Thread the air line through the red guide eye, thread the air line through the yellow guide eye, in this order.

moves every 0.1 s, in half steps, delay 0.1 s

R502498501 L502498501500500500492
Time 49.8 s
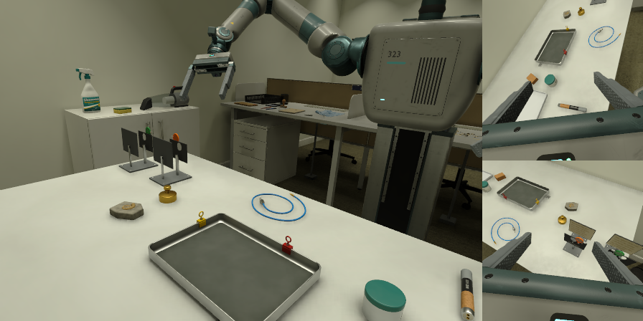C519 R475530480481568429407510535128e532438584 L603532354421561506525524594128e722544350

L493506512501504498500
L478516531500512496487
L458530552501522494500
L444540570500530491487
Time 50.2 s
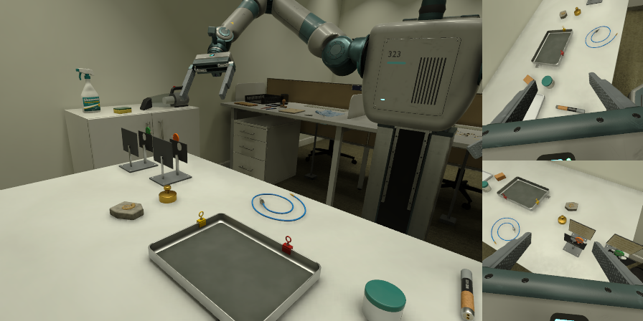C519 R475530480481568429407510535128e532438584 L599535359423563511532523592108e717546349

L434546583501534489500
L432548588501536489488
L431550590502538488500
L431550590502538488487
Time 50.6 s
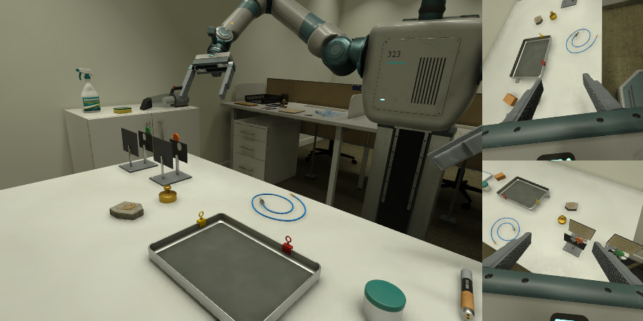C519 R474530480481568429407510535128e532438584 L587544374431567527552520583083e699551347

L432550588502538488500
L430550587501538489487
L432550588501538489500
L432550588501536489488e380522523
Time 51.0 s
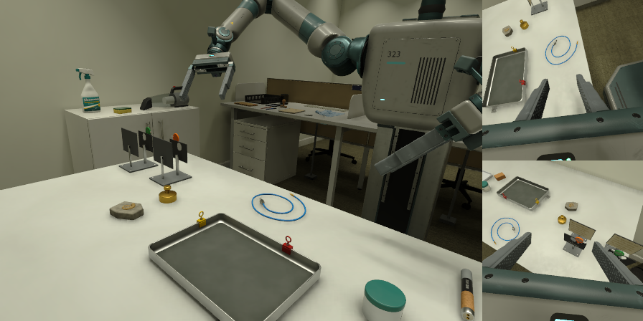C519 R474530481481568429407510535128e532438584 L574553389445572543572514568058e678555348

L432550586500536488500e379518530
L432550586500536488487
L432548586501536489500
L432550586501536489488
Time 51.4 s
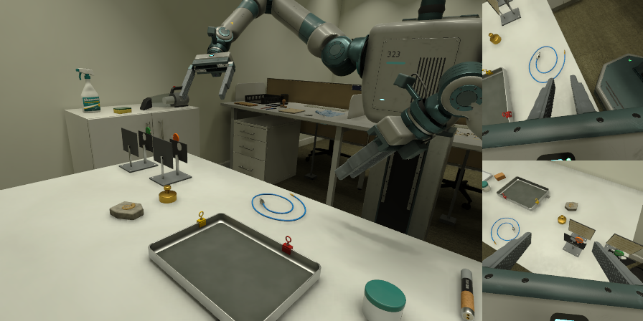C519 R474530481481568429407510535128e533438584 L561563405462575554586507550033e657558354

L433550584501536489500
L437552582501536489500
L448558574500528491500
L462566566500516496500
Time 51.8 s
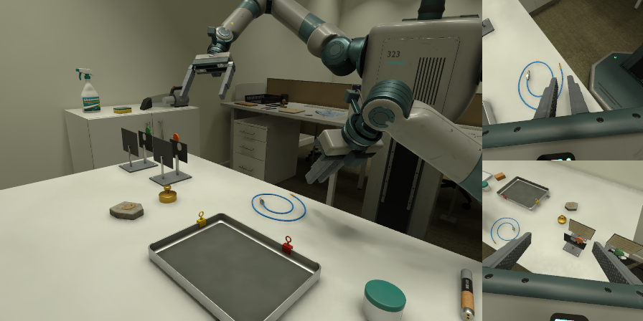C519 R474530481481568429407510535128e533438584 L549572420481576562596500530021e638557362

L479566550
L490556535e493532533
L496536520
L499518511
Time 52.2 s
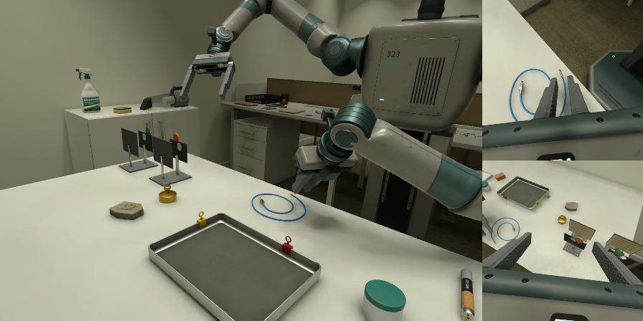C519 R475530481481568429407510535128e533438584 L546583427483576562596500527021e635562368

hold
hold
hold
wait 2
L503496499
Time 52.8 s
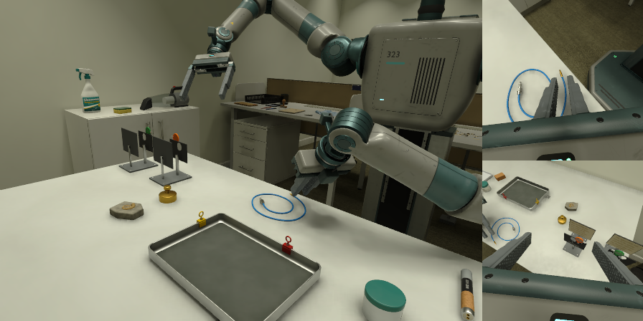C519 R474530481481568429407510535128e533438584 L546584428482576562596500527021e635563369

hold
L504496500
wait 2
L503498499
L503498499500500500495
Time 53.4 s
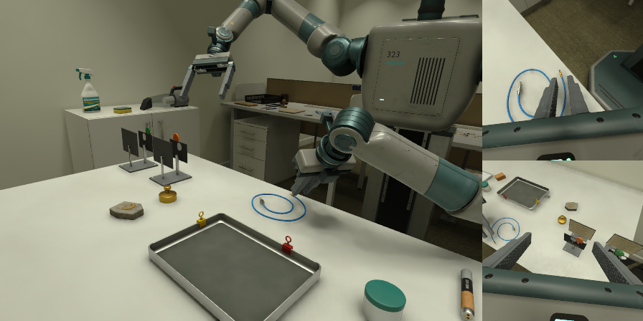C519 R474530481481568429407510534128e533438584 L546583428482577562596500527021e636563368

L502500501
L502506501
L503510504500498500500
L503512504500496500500
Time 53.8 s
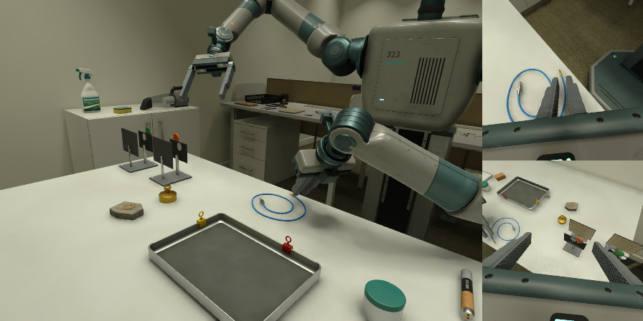C519 R474530481481568429407510535128e533438584 L546584428482577562596500527016e636563369

L504512505
L504512502
L504512502
L502512501
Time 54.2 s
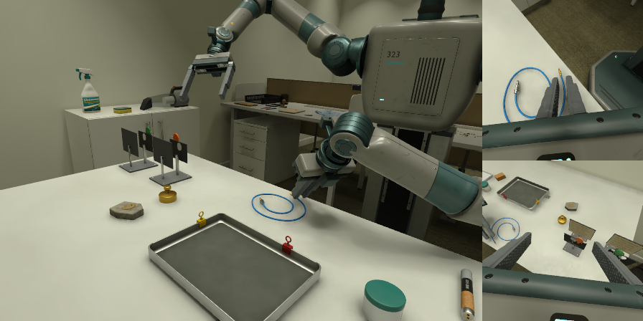C519 R474530481481568429407510535128e533438584 L546586428482577562596500529016e637564369

L502512501
L503512499
L502498501
L503498499
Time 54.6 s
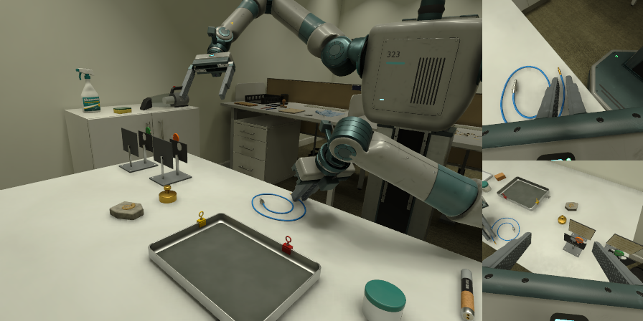C519 R475530481481568429407510535128e533438584 L546588428481576562596500529016e637565369

hold
hold
hold
hold
L503498499500500500484
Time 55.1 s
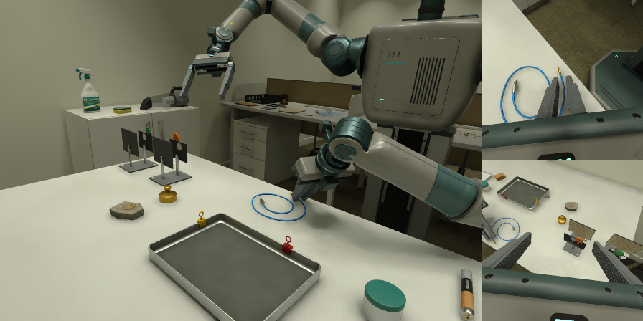C519 R474530481481568429407510535128e533438584 L546588428482576562596500529016e637565369

hold
hold
hold
hold
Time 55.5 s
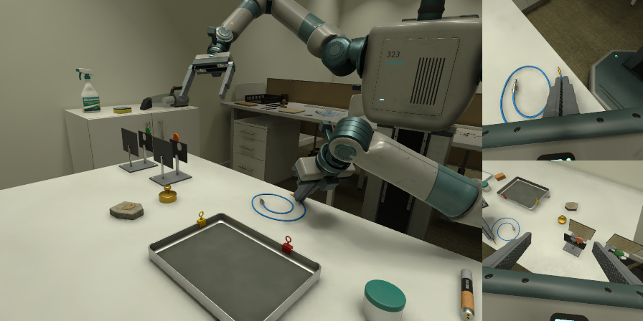C519 R474530481481568429407510534128e533438584 L546588428482576562596500529002e637565369

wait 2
R503498499
R504498497498500499500
R506500494497498496500
R508502490495498493500
R508506486493498492500e481534510 L502498501
R508506481492498489500e477544513
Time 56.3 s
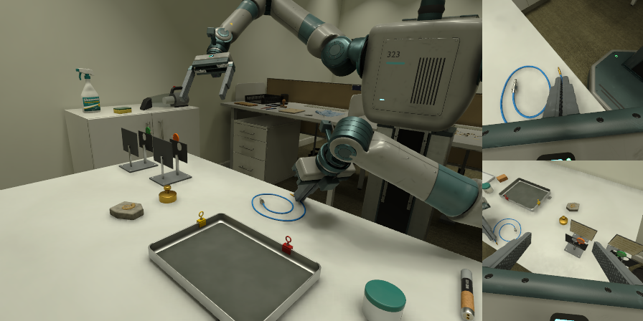C519 R475530480483568428407512534128e532439585 L547588428482576562596500529002e637565369

R510508478493496487500e473550512
R512510474492496486500e471556511
R514512471491496484500e466564511
R514514466491494484500e465572510
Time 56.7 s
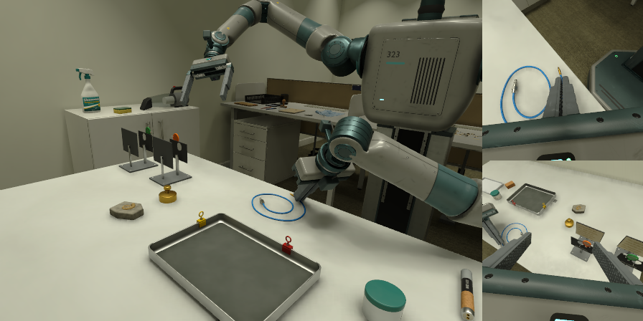C519 R476533475491565424407522531128e526450588 L546588428482576562596500529002e637565369

R515514465492494482500e460578506
R517518461491494479500e460584503
R517518457492494477500e456590497
R519520453494492478500e455594491
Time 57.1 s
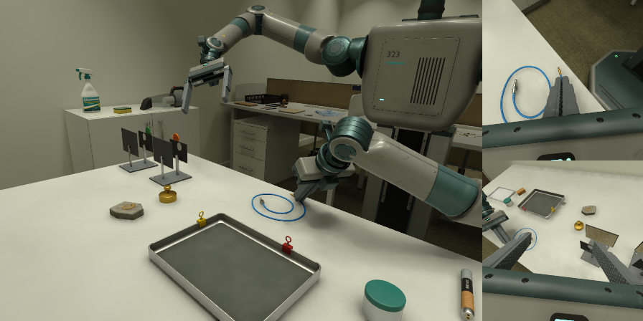C519 R478536469501561421410535526128e520464589 L546588428482576562596500529002e637565369

R518520451495492477500e452600483
R518522446496492477500e452604479
R518524442499492477500e448608465
R521524436501492478500e447608455
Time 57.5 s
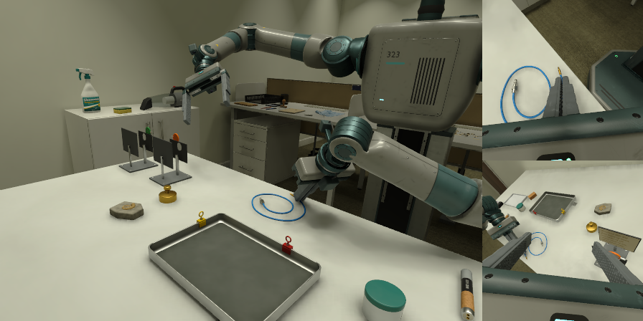C519 R481540460514557419415549520128e511482585 L546588428482576562596500529002e637565369

R520524434502492476500
R520524429504492477500
R522522426505492478500
R524522422509494480500
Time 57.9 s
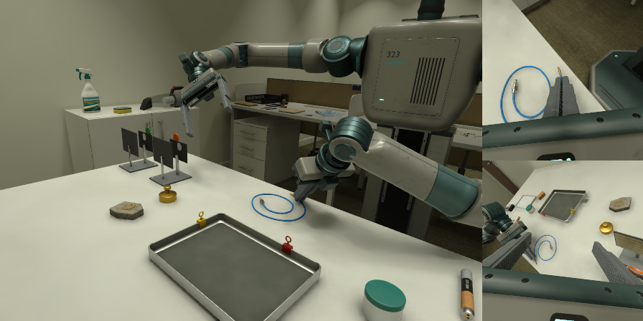C519 R484545447527556421422561517128e503501575 L546588428482576562596500529002e637565369

R523520419511494481500
R523518417512496482500
R524516415513496484500
R525512413515498485500e468566391
